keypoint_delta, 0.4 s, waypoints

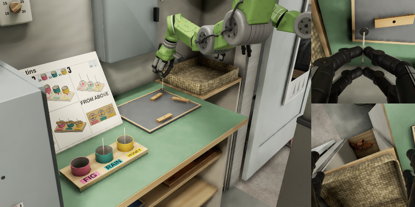R 349 416 1327, 0 100 0, -91 0 -41, 126, tips 18 -74 147, 18 74 147, -18 74 147, -18 -74 147. L 30 518 1357, -23 95 21, -67 1 -74, 0, tips 18 7 147, 18 -8 147, -18 -7 146, -18 7 146. Base. Camera 624, 1 45 90, 100 -1 0

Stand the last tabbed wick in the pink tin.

R500500500500500500500500500 L470460431500501499500501499t500498500i500503499m500501499r500499499
